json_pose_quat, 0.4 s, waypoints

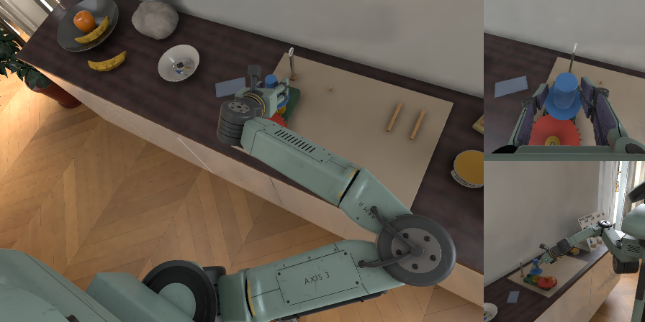R 729 130 141, 75 16 -64, 26 -96 7, 56. Base. Camera 368 -155 816, 20 35 -92, 48 -85 -21
{"arm": {"position": [0.729, 0.130, 0.141], "rotation": [0.025, -0.897, -0.136, -0.421], "gripper": 0.056}, "base": [0.000, 0.000, 0.000]}

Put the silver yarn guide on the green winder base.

{"arm": {"position": [0.728, 0.127, 0.188]}}
